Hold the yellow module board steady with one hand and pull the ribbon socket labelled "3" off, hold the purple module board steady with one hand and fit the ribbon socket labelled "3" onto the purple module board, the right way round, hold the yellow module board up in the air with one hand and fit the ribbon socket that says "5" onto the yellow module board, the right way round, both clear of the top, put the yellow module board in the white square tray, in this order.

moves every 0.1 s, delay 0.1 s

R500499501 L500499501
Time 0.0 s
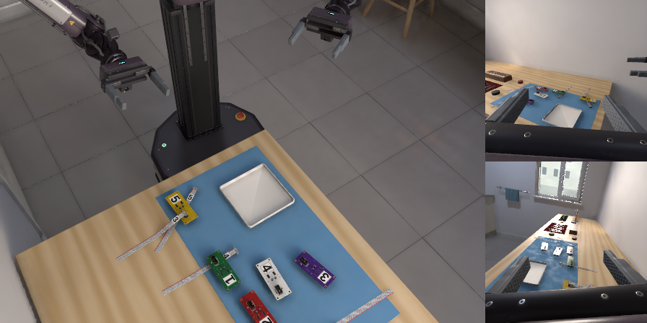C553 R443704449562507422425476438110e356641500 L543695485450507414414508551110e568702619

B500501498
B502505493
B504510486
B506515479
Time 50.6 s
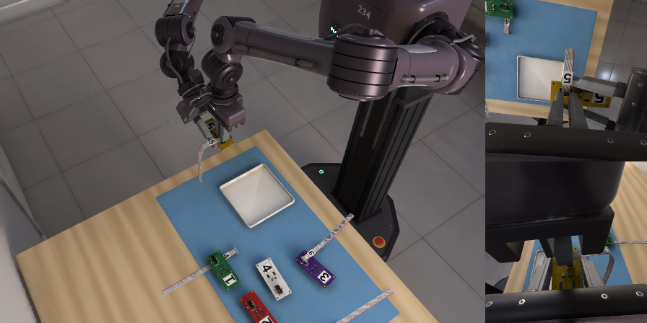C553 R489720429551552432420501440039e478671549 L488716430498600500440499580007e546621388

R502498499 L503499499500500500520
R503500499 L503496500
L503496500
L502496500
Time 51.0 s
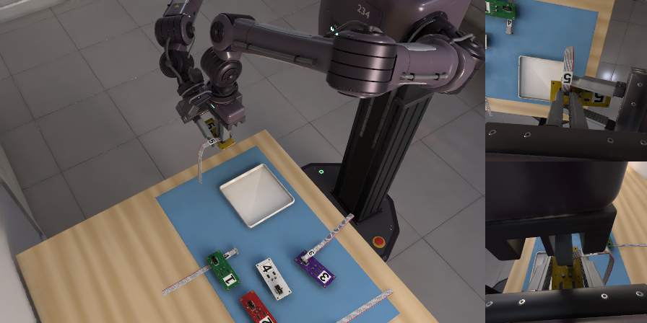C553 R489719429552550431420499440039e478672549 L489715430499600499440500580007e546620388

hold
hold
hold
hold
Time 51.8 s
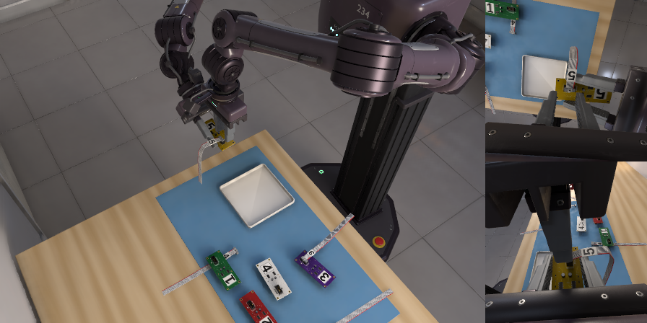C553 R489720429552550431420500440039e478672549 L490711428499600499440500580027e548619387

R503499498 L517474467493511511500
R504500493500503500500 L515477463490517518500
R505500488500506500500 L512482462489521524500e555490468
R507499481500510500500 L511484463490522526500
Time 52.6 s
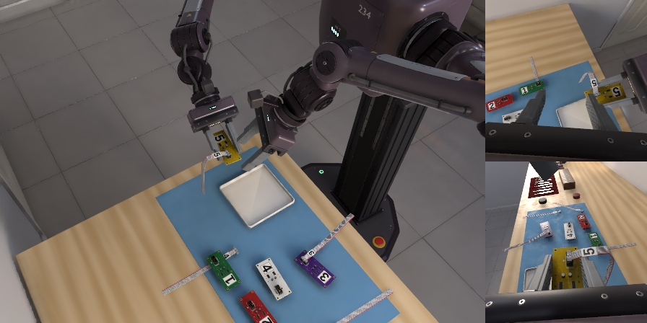C553 R494720416536551422409501459039e479677546 L501693398436577496492499600060e603622358

R506499483499509500500 L508488480499515519500e572564488
R506499483500509501500 L508488480500515519500e567567501
R505499489500507501500 L506490486500511514500e545548507
R503499497 Le516520503
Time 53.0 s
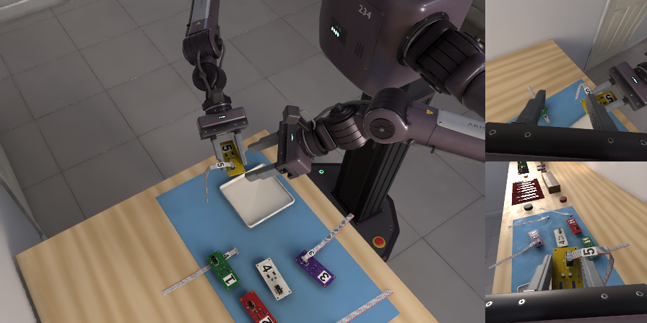C553 R496719409526551418405500470039e479680542 L504689390420559509511499599060e627643355

hold
hold
hold
L502499500
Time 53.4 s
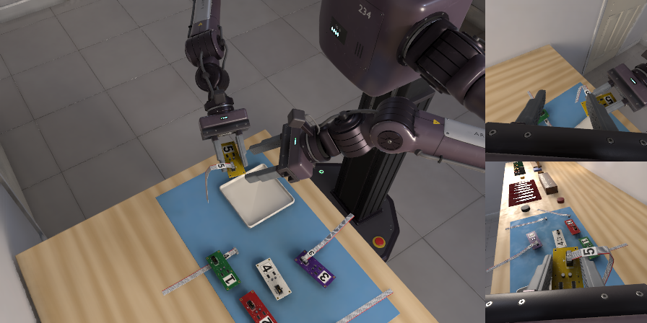C553 R496720409525550417404500471039e479680542 L504689390419557511513500599060e631649357

hold
hold
hold
R505511503
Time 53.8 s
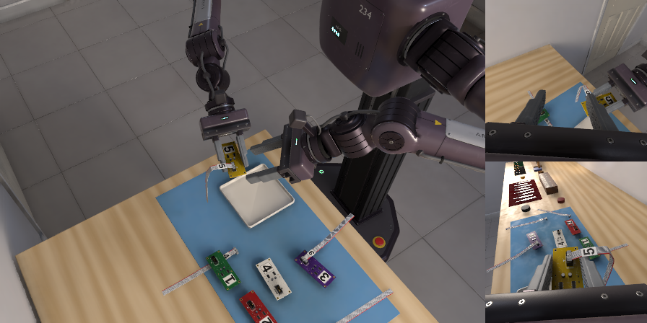C553 R496719409525551417404500471039e479680542 L504689389419557511513500599060e632649357

R511524505
R515534506
R517540507
R519543507
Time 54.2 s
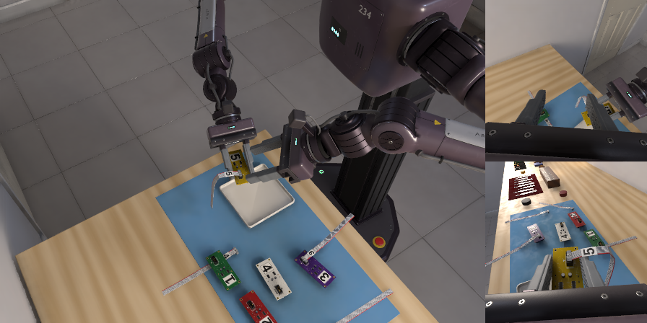C553 R502734411525551417404500471039e482687543 L504689389419557511513500599060e631649357

R518542507
R516540507500500500500
R515536506
R513532505
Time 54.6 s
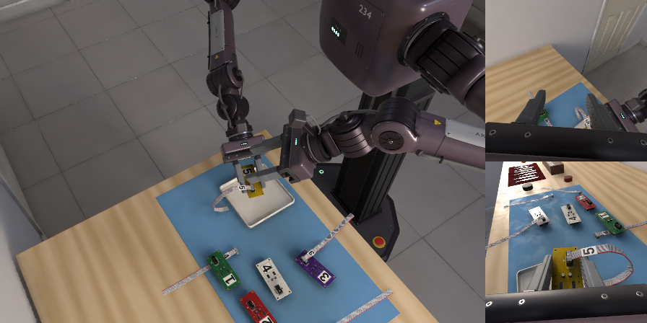C553 R509752413525550417404500471039e487694543 L504689389419557511513500599060e631649357

R511529504
R507522503
R504516502
R501510502
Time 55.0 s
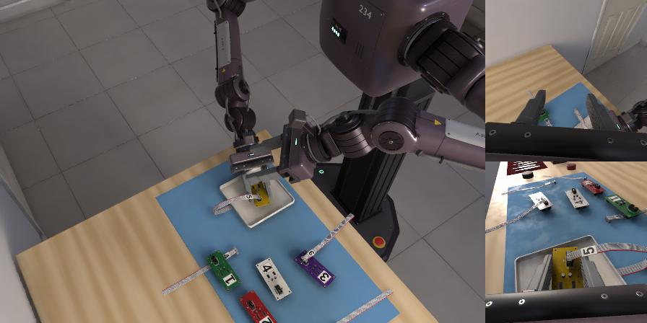C553 R512762414525551417404500471039e489698542 L504689389419557511513500599060e631649357

R501507501
hold
hold
hold
R501502502500500500510
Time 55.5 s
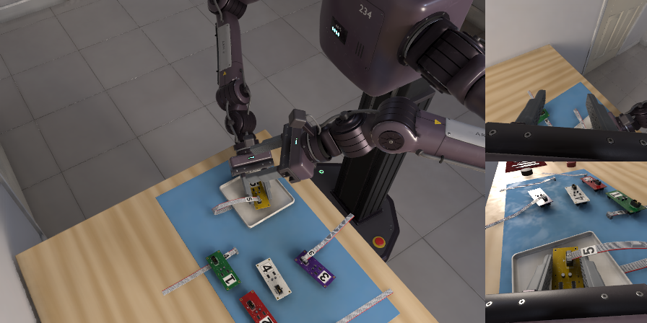C553 R513764414525550417404500471039e490699541 L504689389419557511513500599060e631649357

R501502502500500500509
hold
hold
hold
hold
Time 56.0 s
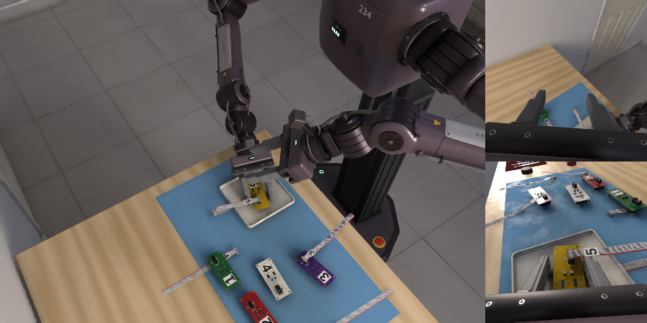C553 R513765414525551417404500471048e490699541 L504689389419557511513500599060e631649357

R500498502
R498496507
R496493513
R495484517
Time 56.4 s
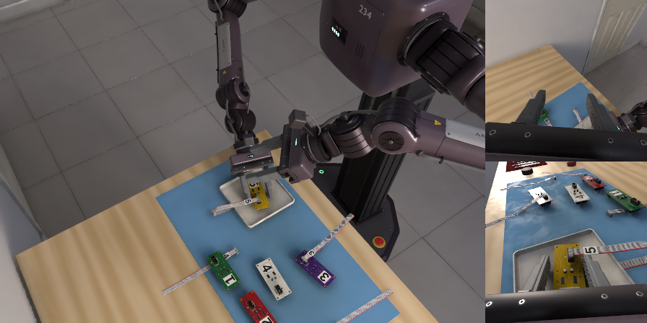C553 R512763417525551417404500471048e490698544 L504689389419557511513500599060e631649357

R495475518
R496466517
R496459515500500499522
R495455517
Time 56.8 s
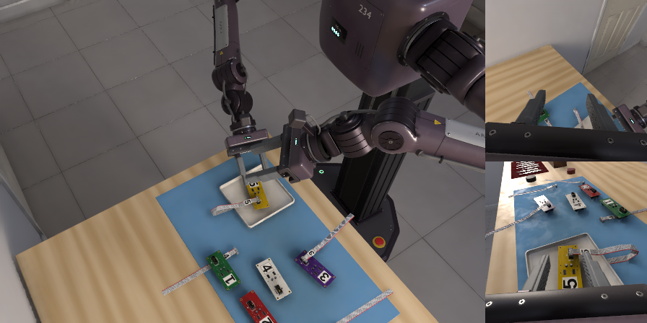C553 R509749424525550417404500471048e488690553 L504689389419557511513500599060e631649357

R495457520500499500500
R496463518
R497471514
R499484508
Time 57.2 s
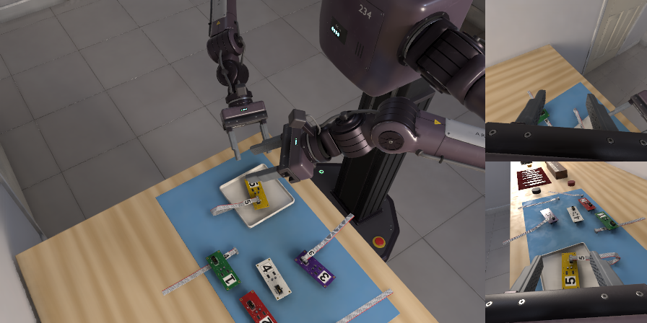C553 R507733431525551418404500471070e488680562 L504689389419557511513500599060e631649357

R500495503
hold
hold
hold
R501499501
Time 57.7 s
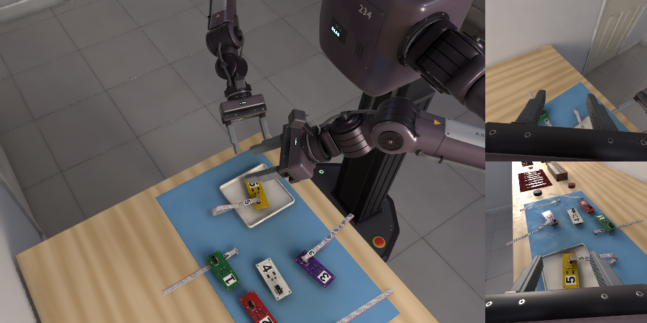C553 R507731432526551418404500471070e488679563 L504689389419557511513500599060e631649357

R500499501
R499499501
hold
hold
hold
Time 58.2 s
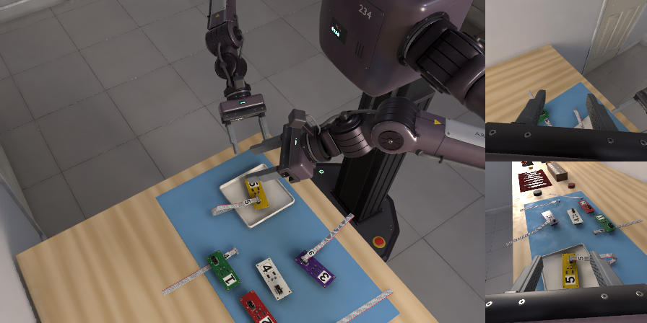C553 R507731432526551418404500471070e488679563 L504689389419557511513500599060e631649357

hold
hold
hold
hold
